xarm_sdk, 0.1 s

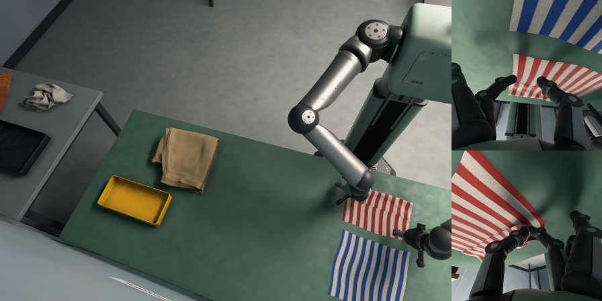R 410 -100 34, -22 15 -96, -58 -82 1, 0, tips 0 -4 144, 23 78 145, 0 7 148, -23 84 143. L 512 105 46, -39 -6 -92, 17 -99 0, 34, tips 0 27 145, 23 -103 129, 0 -25 147, -23 -102 129. Base. Camera 951 -360 1280, -41 -24 -88, -34 94 -10
right.set_servo_cartesian([409.5, -99.5, 34.1, 179.7, 15.5, -35.4])
right.set_gripper_position(0)
right.move_thumb(0.0, -4.5, 143.7)
right.move_index(23.0, 77.7, 144.8)
right.move_middle(0.0, 6.9, 148.3)
right.move_ring(-23.0, 84.1, 143.1)
left.set_servo_cartesian([512.0, 105.1, 46.5, -179.8, 23.2, 9.8])
left.set_gripper_position(231)
left.move_thumb(0.0, 26.9, 145.1)
left.move_index(23.0, -102.5, 129.2)
left.move_middle(0.0, -25.2, 146.7)
left.move_ring(-23.0, -102.2, 129.4)
base.move(0.0, 0.0, 0.0)

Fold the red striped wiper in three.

right.set_servo_cartesian([415.6, -103.9, 34.5, 179.6, 16.4, -28.9])
right.move_thumb(0.0, 20.5, 127.8)
right.move_index(23.0, 78.1, 144.7)
right.move_middle(0.0, -36.7, 115.2)
right.move_ring(-23.0, 88.7, 139.8)
left.move_thumb(0.0, 26.8, 145.0)
left.move_index(23.0, -103.1, 129.0)
left.move_middle(0.0, -25.1, 146.7)
left.move_ring(-23.0, -102.2, 129.5)
base.move(0.0, -0.1, 0.0)
